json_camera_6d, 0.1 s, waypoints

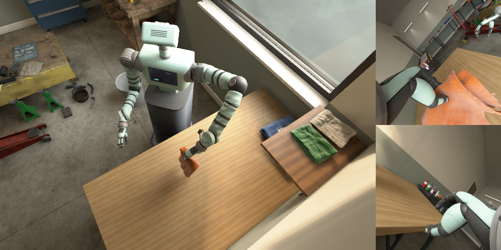R -423 132 1334, 9 92 39, -19 40 -90, 42, tips 13 12 105, 18 67 105, 4 67 105. L -2 186 1122, -18 56 81, 83 -36 43, 6, tips 12 -23 105, 18 -42 105, 5 -43 107. Base. Camera 1342, 3 -48 -88
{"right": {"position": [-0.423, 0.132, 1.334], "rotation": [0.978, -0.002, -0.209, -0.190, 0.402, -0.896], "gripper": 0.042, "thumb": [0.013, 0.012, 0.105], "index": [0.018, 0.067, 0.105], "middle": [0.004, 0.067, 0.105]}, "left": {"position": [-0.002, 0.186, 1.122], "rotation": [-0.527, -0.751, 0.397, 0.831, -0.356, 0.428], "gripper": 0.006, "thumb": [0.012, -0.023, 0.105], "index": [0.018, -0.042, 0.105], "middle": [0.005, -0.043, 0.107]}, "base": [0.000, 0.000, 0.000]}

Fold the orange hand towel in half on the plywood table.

{"right": {"position": [-0.424, 0.133, 1.334], "rotation": [0.979, -0.011, -0.205, -0.183, 0.401, -0.897], "gripper": 0.043, "thumb": [0.012, 0.011, 0.104], "index": [0.017, 0.067, 0.105], "middle": [0.004, 0.067, 0.105]}, "left": {"position": [-0.001, 0.178, 1.108], "rotation": [-0.532, -0.749, 0.395, 0.821, -0.343, 0.456], "gripper": 0.000, "thumb": [0.015, -0.052, 0.093], "index": [0.015, -0.021, 0.094], "middle": [0.004, -0.031, 0.100]}, "base": [0.000, 0.000, 0.000]}
